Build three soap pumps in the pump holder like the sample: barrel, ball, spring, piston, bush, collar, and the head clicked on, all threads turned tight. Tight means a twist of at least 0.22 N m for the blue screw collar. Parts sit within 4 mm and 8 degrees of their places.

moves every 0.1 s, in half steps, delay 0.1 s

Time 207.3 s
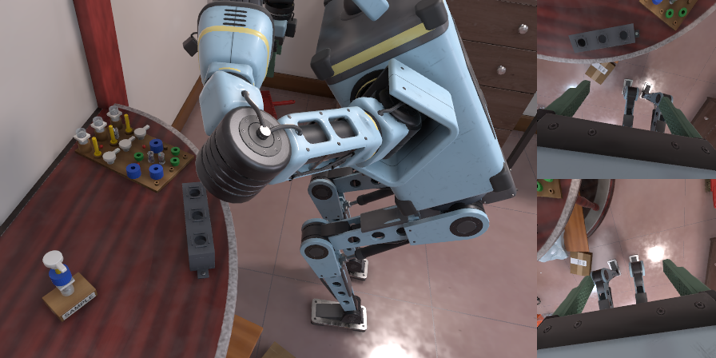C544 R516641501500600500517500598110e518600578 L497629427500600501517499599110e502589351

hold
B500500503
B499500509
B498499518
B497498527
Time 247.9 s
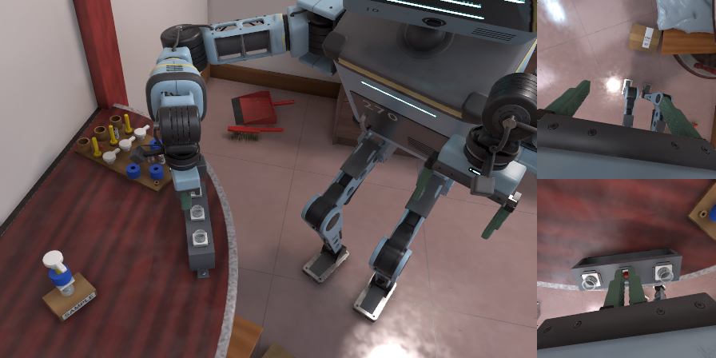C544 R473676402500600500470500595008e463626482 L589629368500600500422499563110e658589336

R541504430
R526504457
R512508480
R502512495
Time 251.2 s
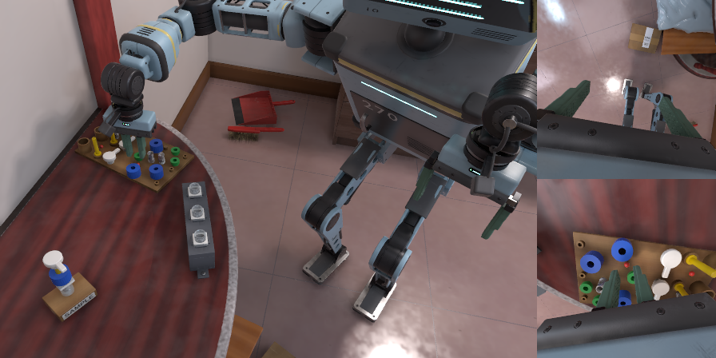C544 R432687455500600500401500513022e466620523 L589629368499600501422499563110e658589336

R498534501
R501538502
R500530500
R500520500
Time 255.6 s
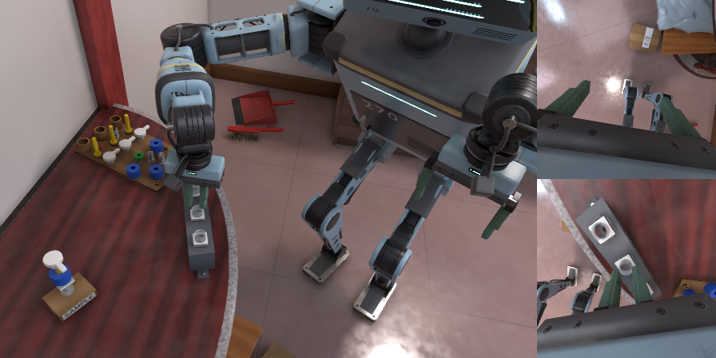C544 R477676406500600500401500513019e462625482 L589629368499600501422499563110e658589336

R415500574500514500500
R409508581502516499500e498486582
R407510582502516499500e502484577
R405508580500516500500e507488572
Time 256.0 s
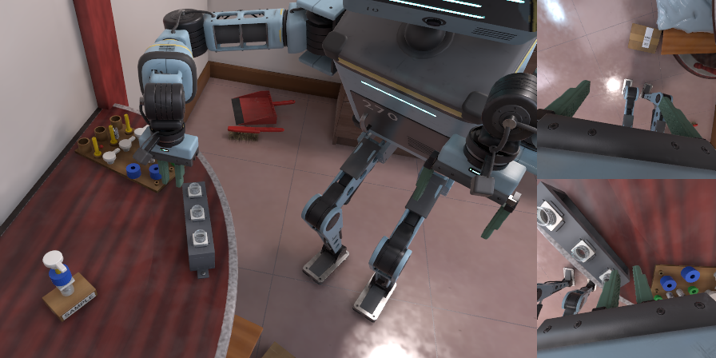C544 R460674421500600500403500523022e461623499 L589629368499600501422499563110e658589336

R407510582500516500500e509488567
R407510582501516502500
R405510580501516502500
R406510582500516500500
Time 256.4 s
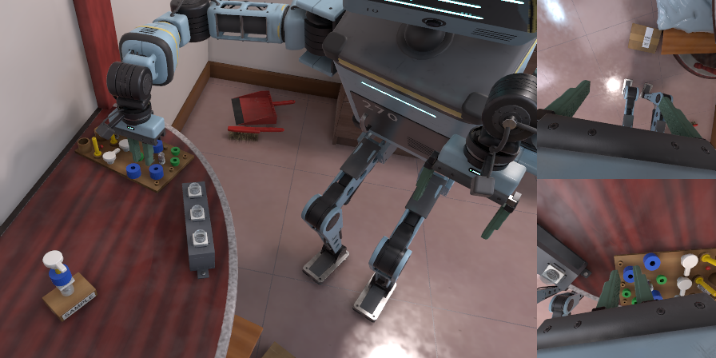C544 R442676437501600500406501533022e463620513 L589629368499600501422499563110e658590336

R406510582500516500500
R409508579501516502500
R410508578501514502500
R418508571501514502500
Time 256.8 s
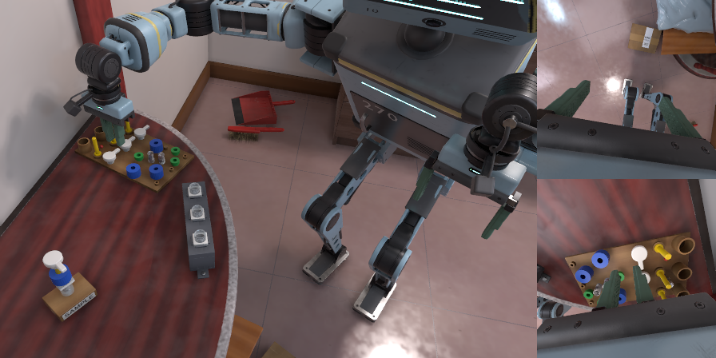C544 R418678458501600500411501546022e465619519 L589629368499600500422499563110e658589336

R441506551501510502500e494496490
R463504532502506499500
R484500513
R494502502
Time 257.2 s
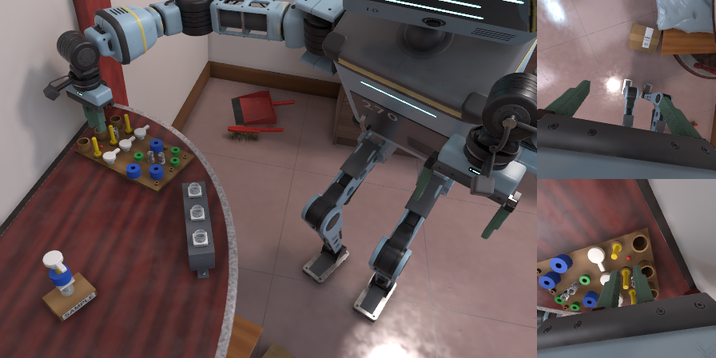C544 R405679470501600500415501553022e465619518 L589629368499600500422499563110e658589336

hold
hold
R502510499
R502522499
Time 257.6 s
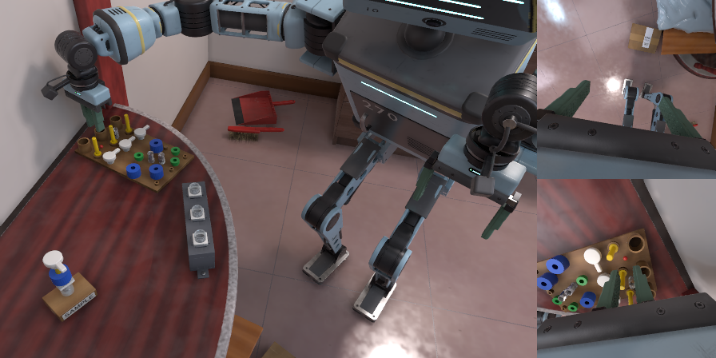C544 R404680471501600500415501553022e464619518 L589629368499600500422499563110e658589336

R502542499
R501556497
R501556497
R500548500
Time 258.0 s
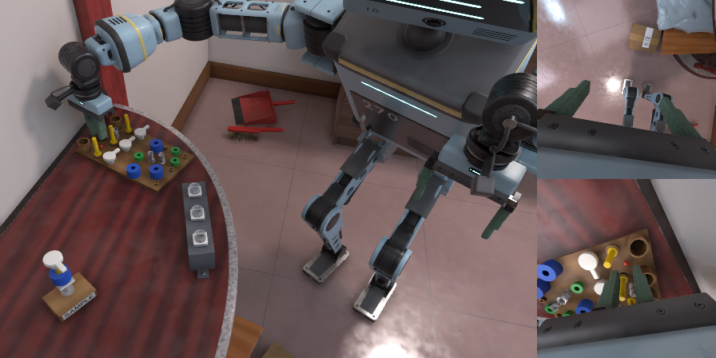C544 R404688470501600500415500553022e464622517 L589629368499600500422499563110e658589336

R500534500
R502522499
R500510500
R500504500
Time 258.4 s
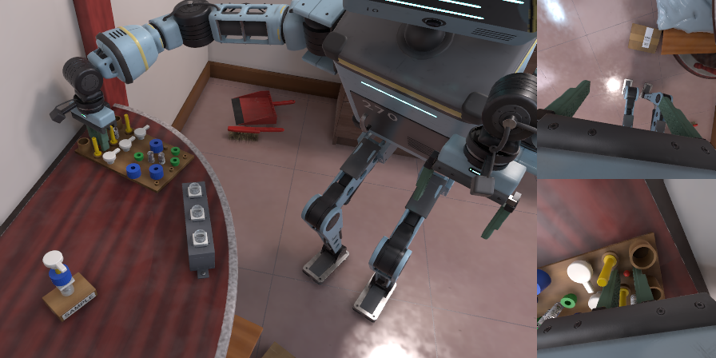C544 R404696470501600500415500553022e464625515 L589629368499600500422499563110e658589336

hold
R500500500498500501487
hold
hold
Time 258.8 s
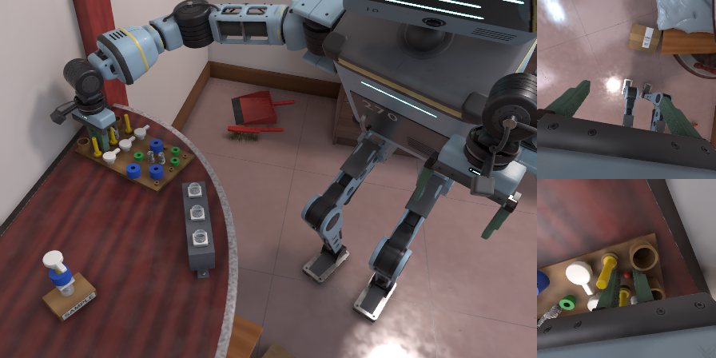C544 R404697470500600500415500553022e465625515 L589629368499600500422499563110e658589336

hold
hold
hold
R500482500
R500460500
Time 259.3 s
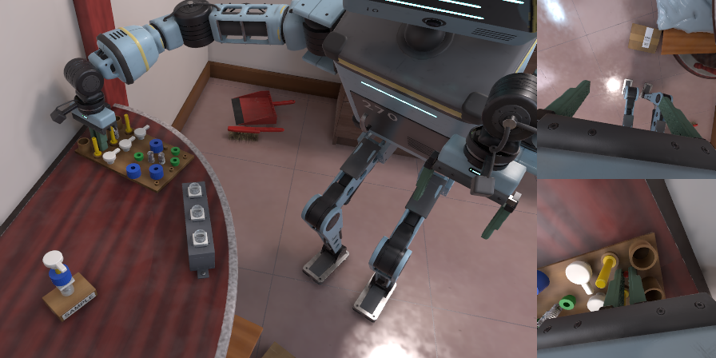C544 R404696470500600500415501553009e465625515 L589629368499600500422499563110e658589336

R502428499
R508404493
R535408475e504468522
R566430455e504470520
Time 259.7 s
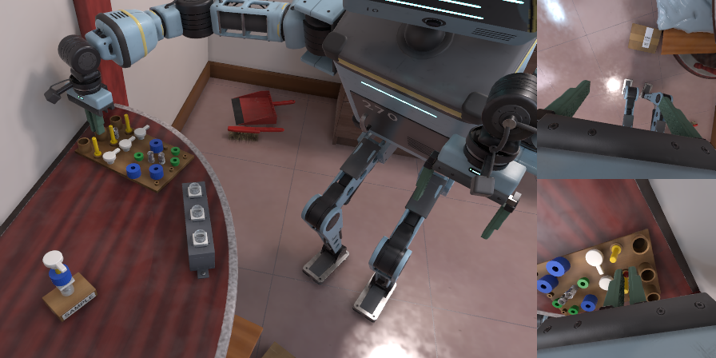C544 R406679469500600499415500553009e465621518 L589629368500600500422499563110e658589336

R589466441e504486516
R600496433
R605510429
R607510428
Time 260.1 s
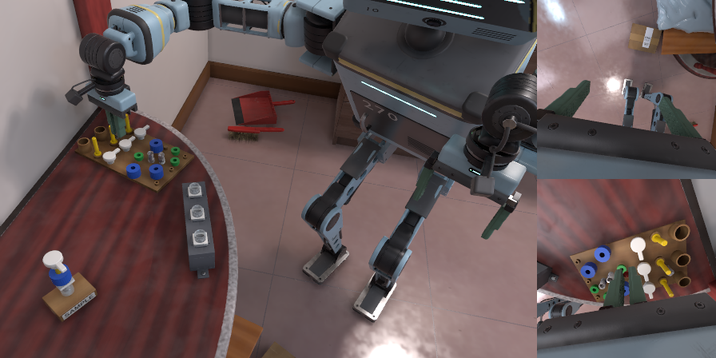C544 R423673457500600500415500553009e466617522 L589629368500600501422499563110e658589336

R608510430
R605508429
R605508429e489510455
R603508429e488510449
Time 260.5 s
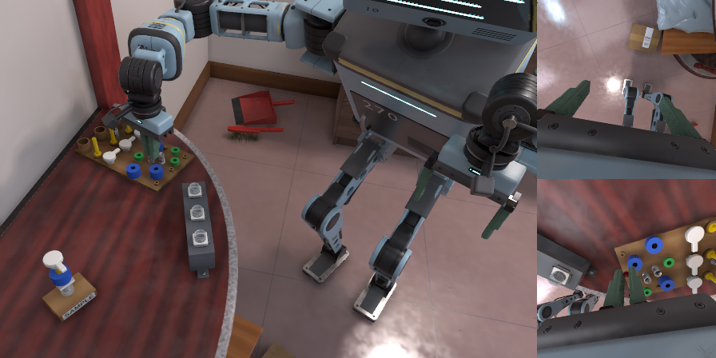C544 R446674442500600500415500553009e464620517 L589629368500600500422499563110e658589336

R600508433e489514440
R592508438
R566504455498500501500
R541504473
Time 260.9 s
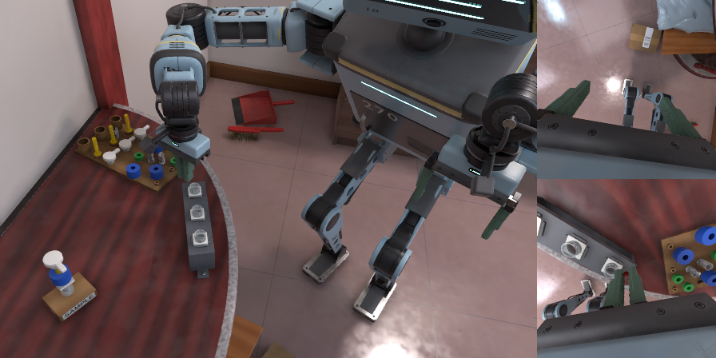C544 R470676425500600500415500553009e462623503 L589629368500600500422499563110e658589336

R521508487499500498500
R507512495
R500510500
hold
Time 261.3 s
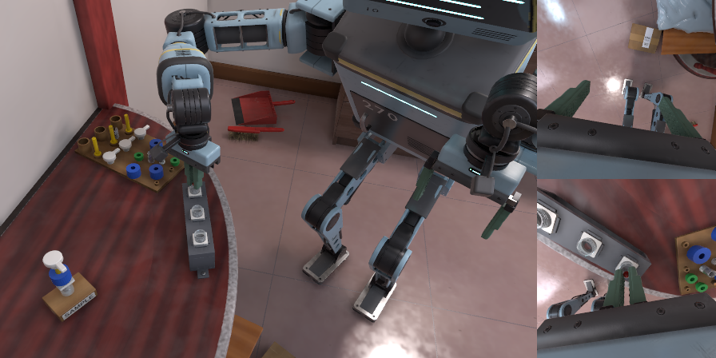C544 R474678423500600500415500553009e462625499 L589629368499600500422499563110e658589336

hold
hold
R500500500500500500510
hold
hold
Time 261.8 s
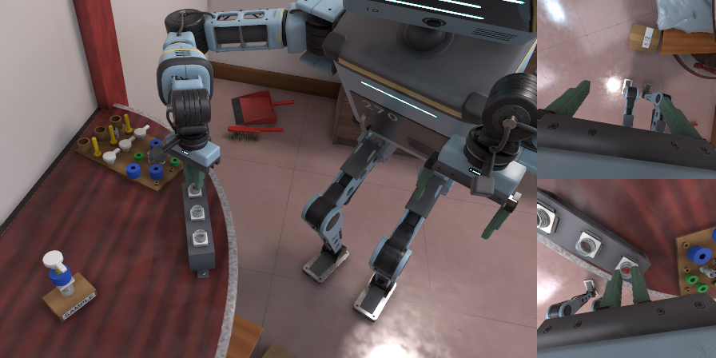C544 R474678423500600500415500553019e462625499 L589629368499600500422499563110e658589336

hold
R500492500
R500480500
R489478515500506500510
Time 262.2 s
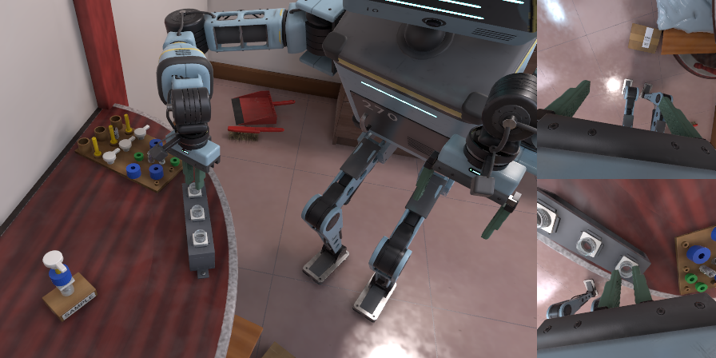C544 R474677423500600500415500553019e462625499 L589629368499600501422499563110e658589336

R469488540500518500500
R452504564500526500500
R443520578500532500500
R439528584500534500500
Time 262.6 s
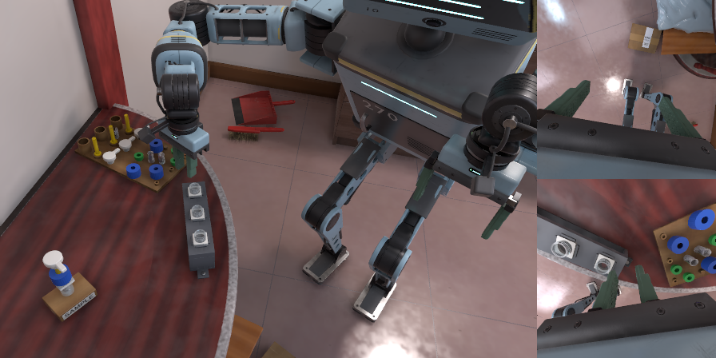C544 R466676433500600500424500565029e463622508 L589629368499600501422499563110e658589336

R439530584500534500500
R441530584500534500500
R446528575502532499500
R457522560502524499500
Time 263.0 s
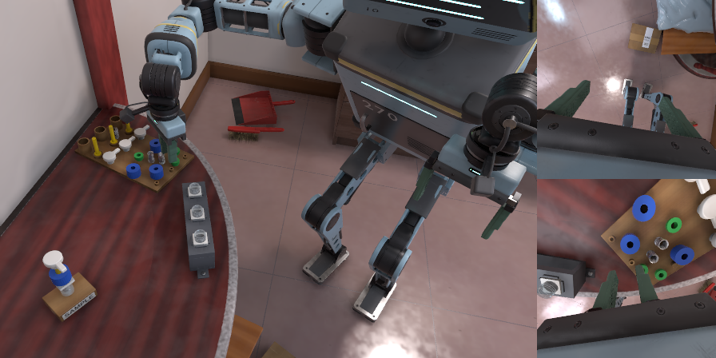C544 R454682450500600500441500581029e467619526 L589629368499600501422499563110e658589336

R470514540500516500500
R485508521500510500500
R495504509
hold
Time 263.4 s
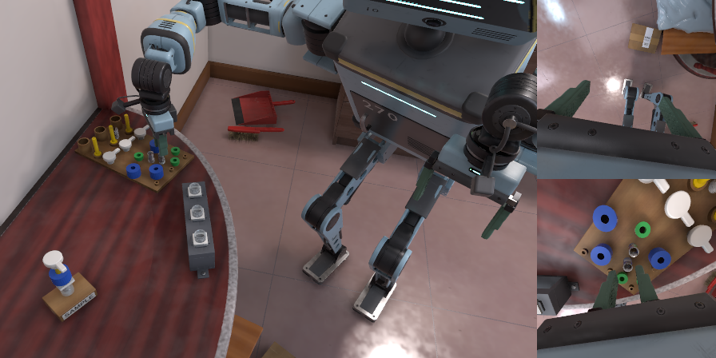C544 R447685459501600500453500588029e470617532 L589629368499600501422499563110e658589336

hold
R498512501
R498526501
R498528501
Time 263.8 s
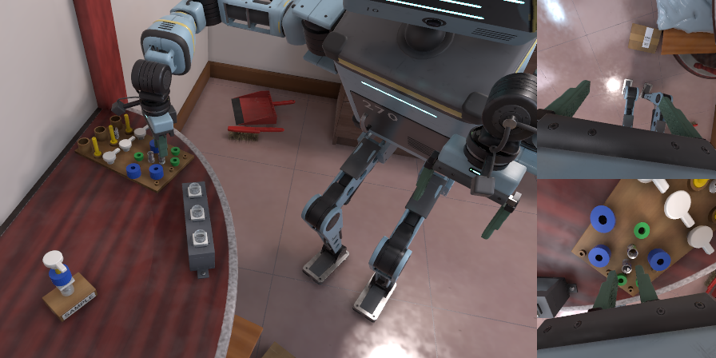C544 R447687460500600500454500589029e470618532 L589629368499600500422499563110e658589336

R498524501
R500514500
R500504500
hold
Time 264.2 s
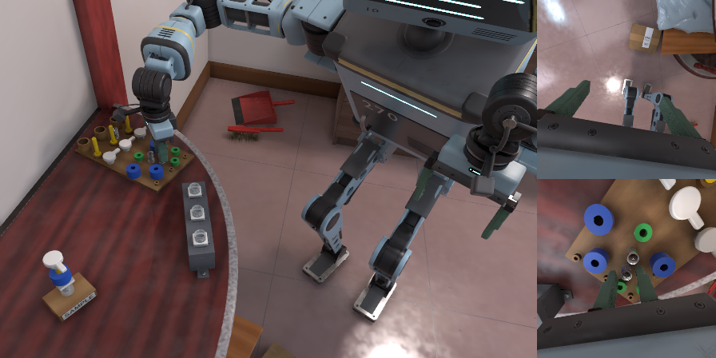C544 R446692460501600500454500589029e470619531 L589629368499600500422499563110e658589336

R500500500500500500486
hold
hold
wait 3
R500482500
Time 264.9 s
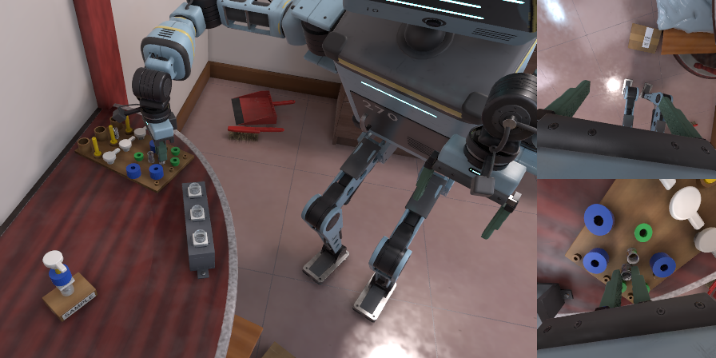C544 R446692460500600500454500589016e470619531 L589629368499600500422499563110e658589336

R502464495
R515450468e492492484
R530446439e481502458
R543456412e474514433
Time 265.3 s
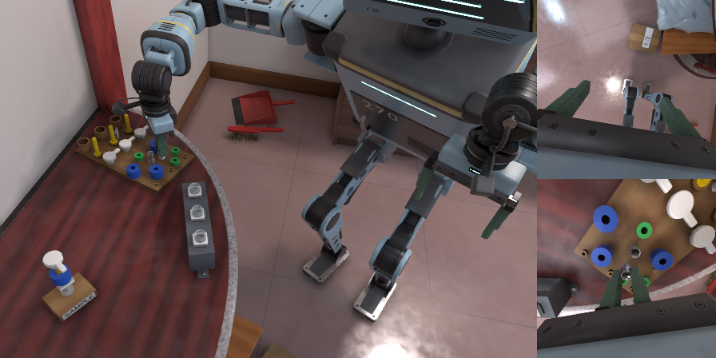C544 R448685457500600500454500589016e469618530 L589629368499600500422499563110e658589336

R551472396500500500500e471520415
R551476390e473518403
R551476390
R554478391
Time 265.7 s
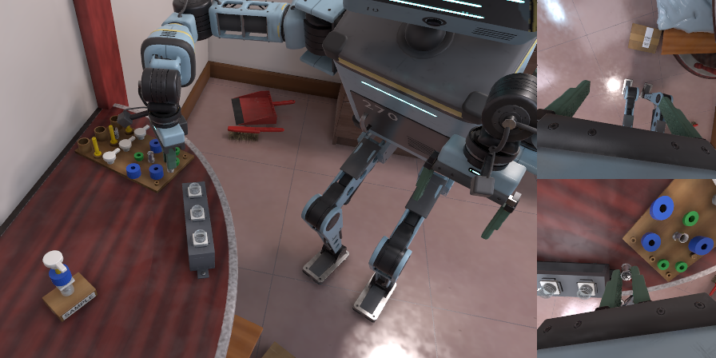C544 R457678438500600500453500588016e463621512 L589629368500600500422499563110e658589336

R556478390
R554476391
R552478391e510496384
R549484395
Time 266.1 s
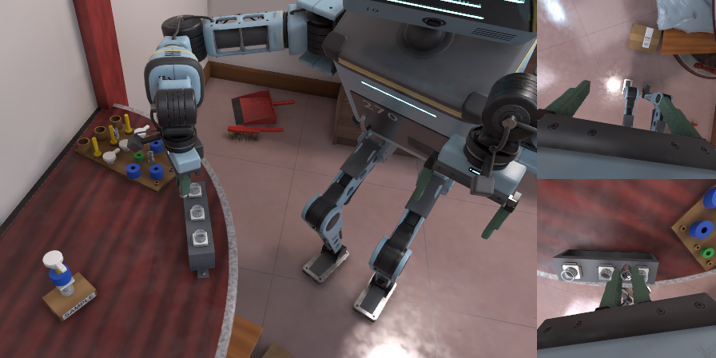C544 R470672411501600500453500588016e462624487 L589629368500600500422499563110e658589336

R546490404
R535504430
R521514460
R507514484498500501500
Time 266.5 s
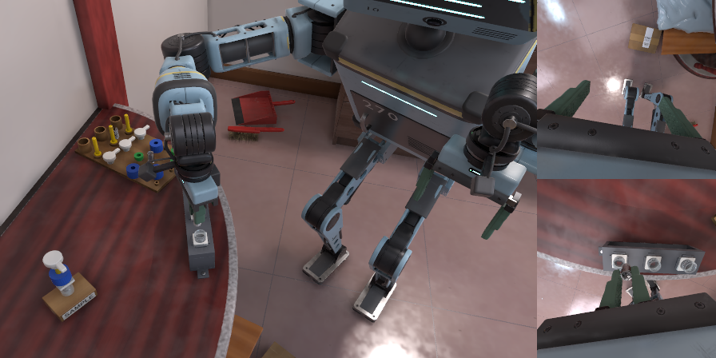C544 R479669392501600501453500588016e466624466 L589629368500600500422499563110e658589336

hold
R500500500
hold
hold
R501504502
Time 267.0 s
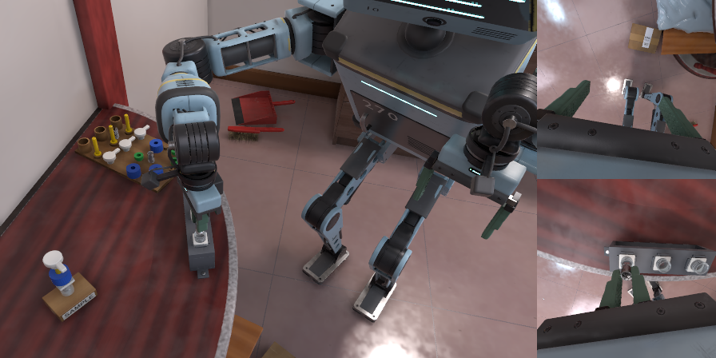C544 R481672388501600500453500588016e467625464 L589629368499600500422499563110e658589336

R501510502
R501514502
R500514500
hold
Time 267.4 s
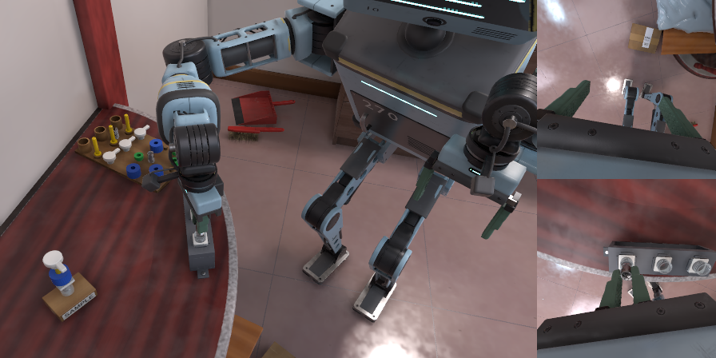C544 R481673389500600500453500588016e467626464 L589629368499600500422499563110e658589336

hold
hold
R500512500
R500522500
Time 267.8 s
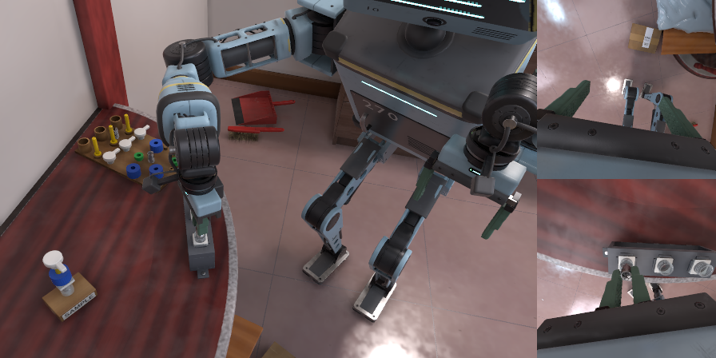C544 R481674389501600500453500588016e467626464 L589629368499600500422499563110e658589336

R500520500
R500512500
hold
R500502500
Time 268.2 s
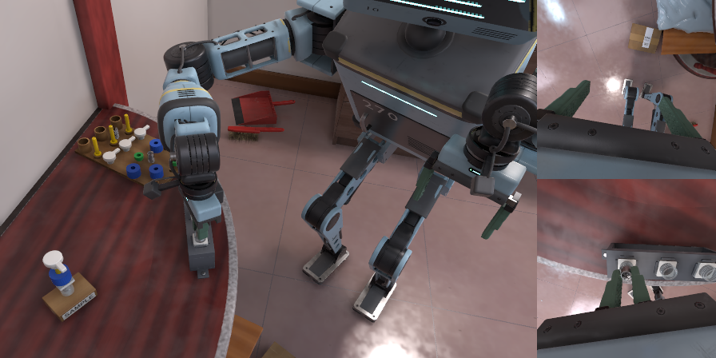C544 R481678389500600500453500588016e468628465 L589629368499600500422499563110e658589336

hold
hold
R500500500500500500509
hold
hold
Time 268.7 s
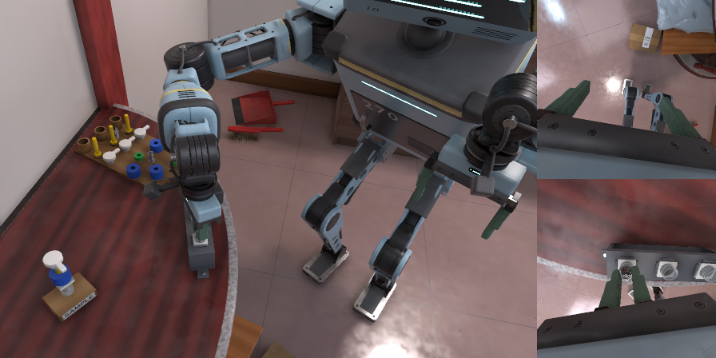C544 R481679389500600500453500588018e468628465 L589629368499600500422499563110e658589336

hold
R501492502
R499476503
R485472523500500500503e488480520
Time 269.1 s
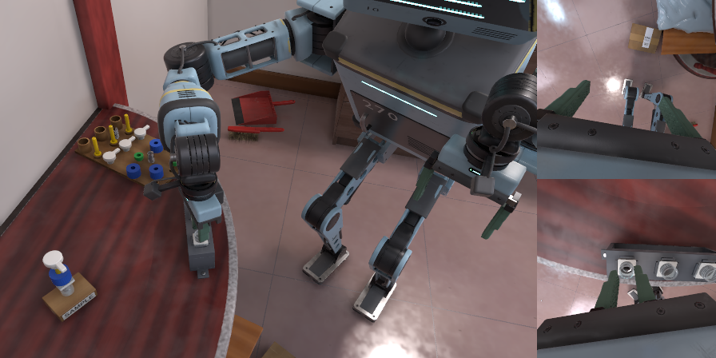C544 R481678389500600500453500588025e468628465 L589629368499600501422499563110e658589336

R465486559e477484561
R448502587e473494590
R441514601e478498603
R440518605
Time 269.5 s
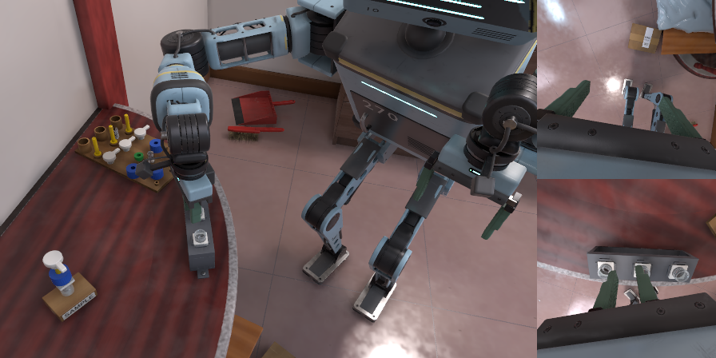C544 R474675400500600500453500588028e463625477 L589629368499600501422499563110e658589336

R439518606
R439520606
R439520606
R439520606
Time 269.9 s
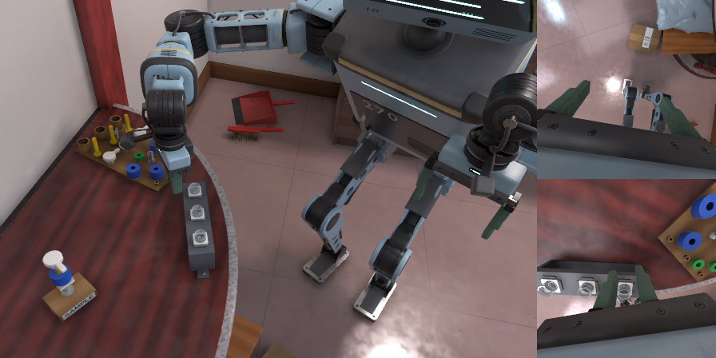C544 R462678421500600499453501588028e462625501 L589629368499600501422499563110e658589336

R439520606
R441518601
R444518597
R452514581
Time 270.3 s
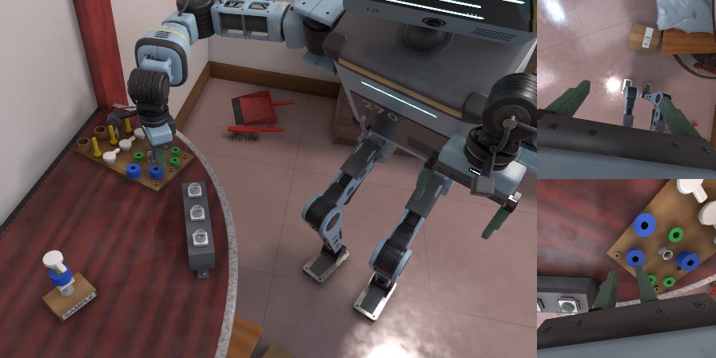C544 R449683445500600499453501588028e466621522 L589629368499600501422499563110e658589336

R466510554
R481506529
hold
R499500503
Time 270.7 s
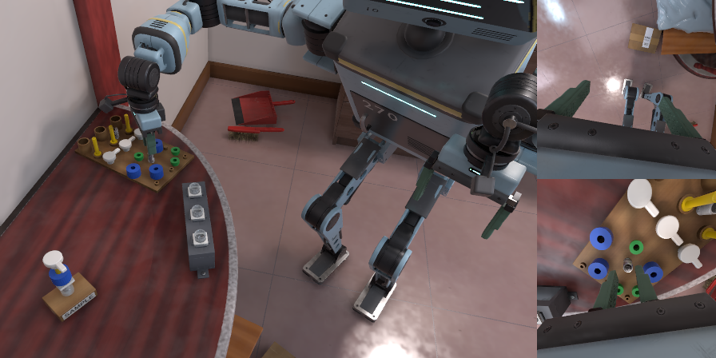C544 R439686460500600499453501588028e469618531 L589629368499600501422499563110e658589336

hold
hold
R502512499
R501526497
R499528498
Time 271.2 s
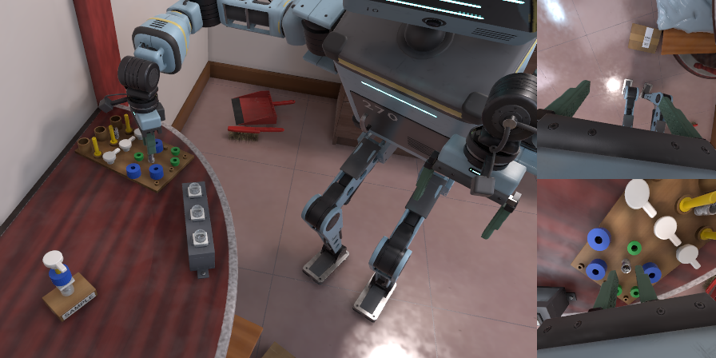C544 R439687461500600500453500588028e470618531 L589629368499600500422499563110e658589336

R500524500
hold
R500504500
hold
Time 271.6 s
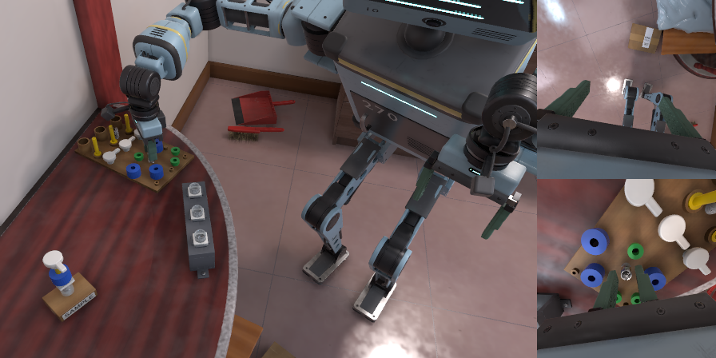C544 R439692461500600500454500589028e469620530 L589629368499600500422499563110e658589336

R500500500500500500486
hold
hold
hold
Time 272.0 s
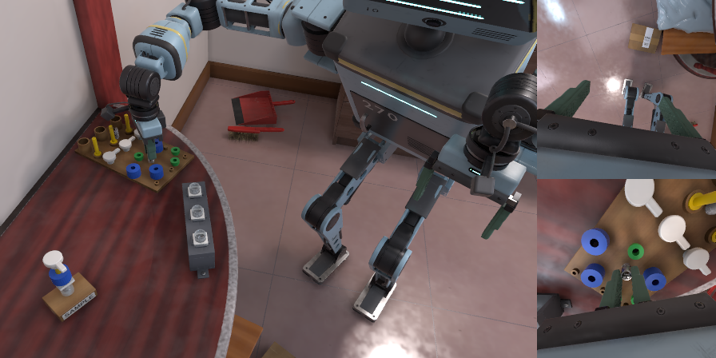C544 R439692461500600500454500589016e469620530 L589629368499600500422499563110e658589336

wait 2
R500486500
R501466497
R504438494
R509420486e497480497
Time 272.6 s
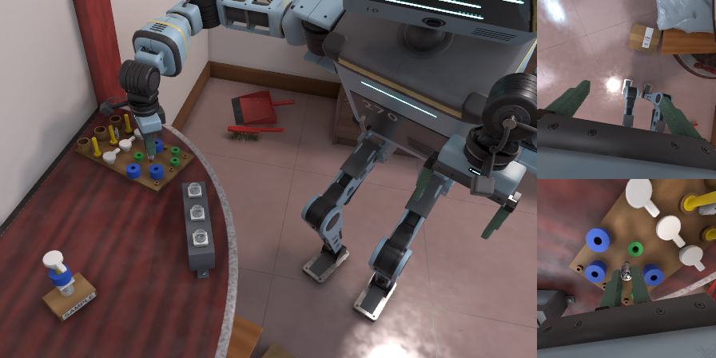C544 R440686460500600500453500589016e469619530 L589629368499600500422499563110e658589336

R528428457
R551450426
R562476411
R564490406
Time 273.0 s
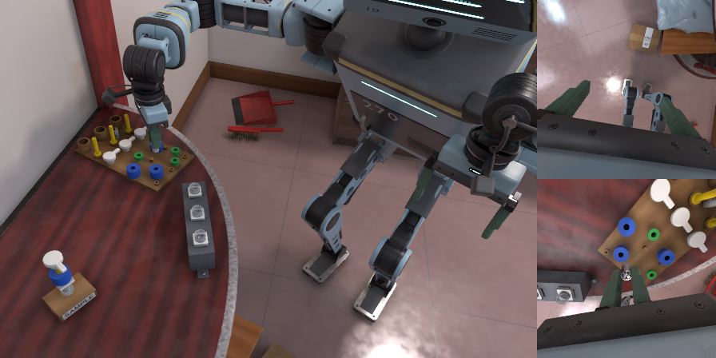C544 R446673451500600500453500588016e467617526 L589629368499600500422499563110e658589336

R567498407e478516416
R566498405
R566498405
R565498408
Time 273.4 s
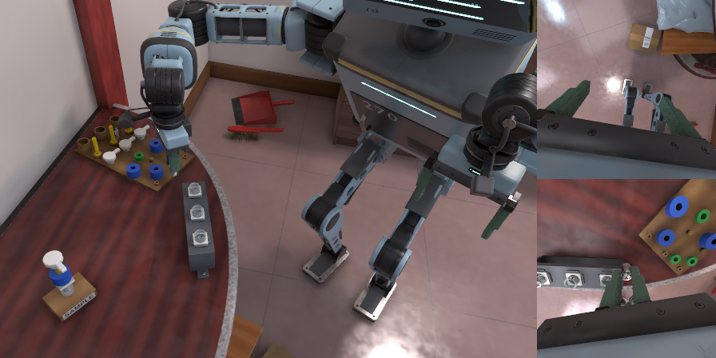C544 R460672430500600500453500588016e462621507 L589629368500600500422499563110e658590336

R562498411
R557498420e504506412
R541498441498500501500
R525498464
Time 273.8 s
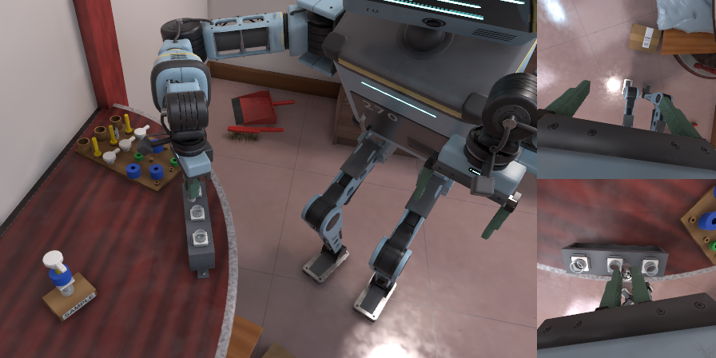C544 R474671411500600500453500589016e462624486 L589629368500600500422499563110e658589336

R511500485
hold
R500500500
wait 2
R500504500
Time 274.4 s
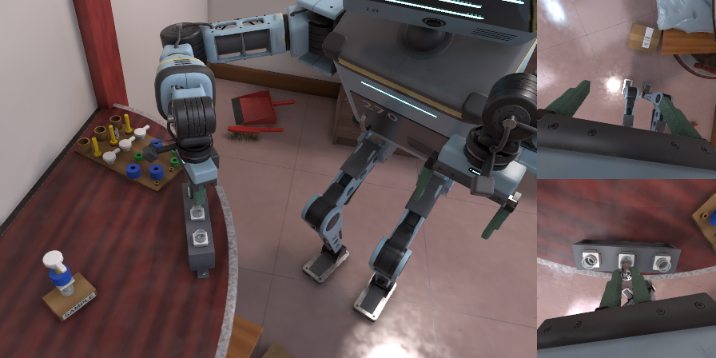C544 R477671406500600500453500589016e462625481 L589629368499600500422499563110e658589336

R500510500
R500514500
R500514500
hold
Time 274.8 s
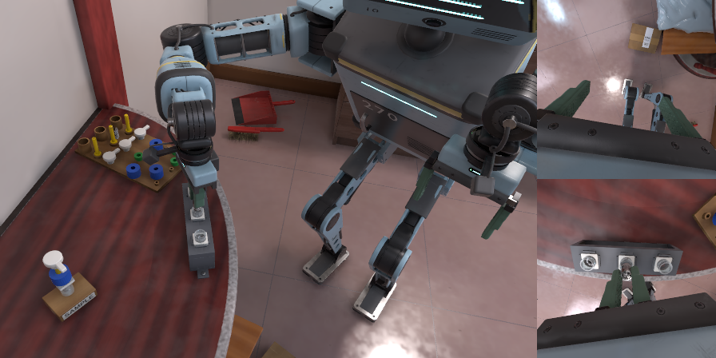C544 R477673406500600500453500588016e463626482 L589629368499600500422499563110e658589336

hold
hold
R500512500
R500522500
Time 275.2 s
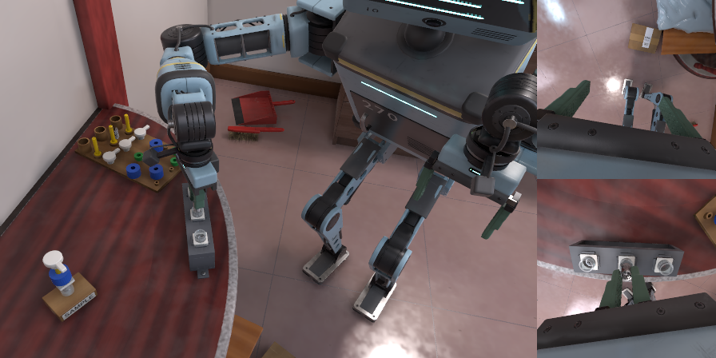C544 R477674406500600499453501588016e463626482 L589629368499600500422499563110e658589336

R500522500
R500514500
hold
hold
